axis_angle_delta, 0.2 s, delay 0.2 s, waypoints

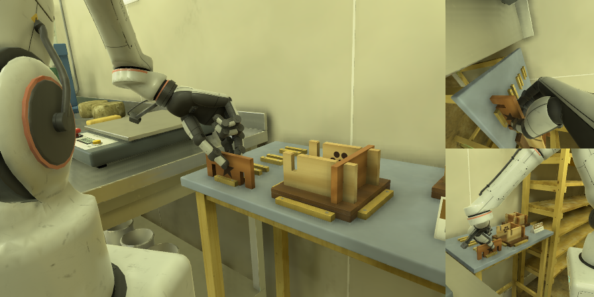R 574 -23 57, -30 -55 -78, 88 -47 -1, 9, tips 22 50 177, 34 80 178, 9 80 178, -14 57 94, -30 55 85. Base. Camera -116 -270 294, 90 34 -28, 33 -94 -9

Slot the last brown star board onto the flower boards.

position: 0.0 0.0 0.2; rotation: 0.35 0.34 -0.87 0.3; gripper: 0.0; thumb: 0.1 1.3 -0.5; index: -0.1 -0.5 -0.2; middle: -0.1 -0.5 -0.3; ring: 0.0 0.0 -0.6; little: 0.1 0.1 -0.6
base: 0.0 0.0 0.0
